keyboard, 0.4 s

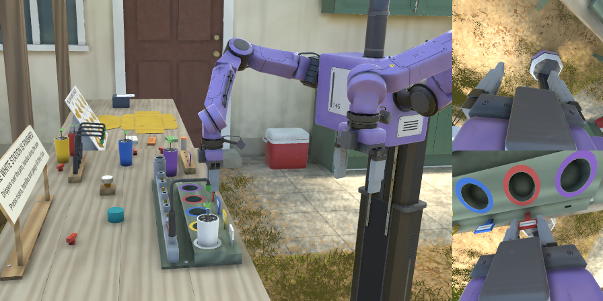R -28 541 1467, 2 100 1, -18 0 98, 39. L 299 367 1049, 0 100 0, -51 0 86, 94. Base. Camera 626, 1 28 96, 100 -2 0

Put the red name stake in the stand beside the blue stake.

R> f10 x5
